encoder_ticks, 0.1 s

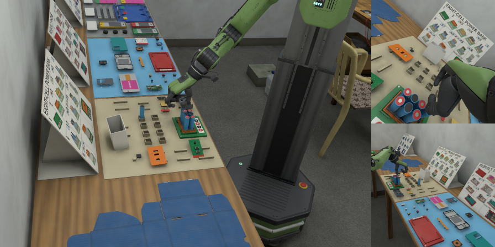R joints 3 29 96 -73 50, 483 -403 95, 0 -3 -100, 71 -71 2, 12, tips 17 28 107, 17 66 108, 6 44 74, -10 40 66. Torso joints 829. Base. Camera 1647 34 922, -77 -26 -59, -39 92 10
2079,2378,3138,1217,2616,12,17,28,107,17,66,108,6,44,74,-10,40,66,829,0,0,2048

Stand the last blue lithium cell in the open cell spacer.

2132,2406,3038,1221,2667,13,17,27,107,17,66,108,6,44,73,-10,41,66,829,0,0,2048
